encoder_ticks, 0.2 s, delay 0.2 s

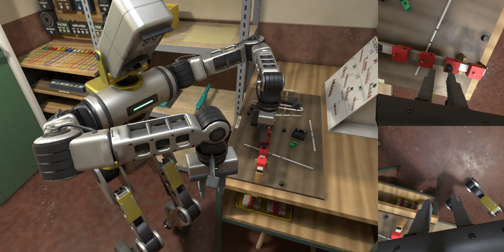R joints 116 19 -102 85 -65 89 96, 455 -50 1010, 0 0 -100, -54 -84 0, 35. L joints 114 66 -106 115 -79 92 76, 388 285 944, 0 1 -100, 47 -88 -1, 22. Torso joints 336. Base. Camera 743 -359 1547, -60 52 -61, 68 73 -5
3373,2261,885,3015,1310,3064,3139,35,3342,2793,847,3355,1149,3092,2916,22,336,0,0,2048

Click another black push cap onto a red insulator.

3373,2262,885,3016,1310,3063,3139,35,3365,3050,861,3470,1105,3176,2895,29,336,0,0,2048
